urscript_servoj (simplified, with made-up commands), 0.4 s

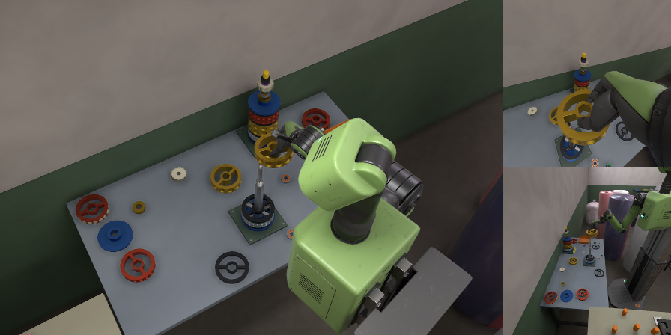R joints 2 22 138 -103 76, 454 -260 404, 37 26 -89, 51 -86 -4, 19, tips 15 24 125, 14 70 125, 6 46 62, -10 43 56. Torso joints 883. Base. Camera -140 451 1590, 40 -42 -81, -70 -71 2
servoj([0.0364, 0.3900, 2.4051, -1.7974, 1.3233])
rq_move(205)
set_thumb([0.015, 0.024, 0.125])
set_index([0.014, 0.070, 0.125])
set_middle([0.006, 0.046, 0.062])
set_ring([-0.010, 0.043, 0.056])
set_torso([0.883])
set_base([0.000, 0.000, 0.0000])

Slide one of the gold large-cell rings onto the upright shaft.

servoj([-0.0416, 0.3090, 2.3190, -1.4971, 1.2299])
rq_move(246)
set_thumb([0.018, 0.045, 0.119])
set_index([0.018, 0.049, 0.119])
set_middle([0.007, 0.046, 0.062])
set_base([0.000, 0.000, 0.0006])
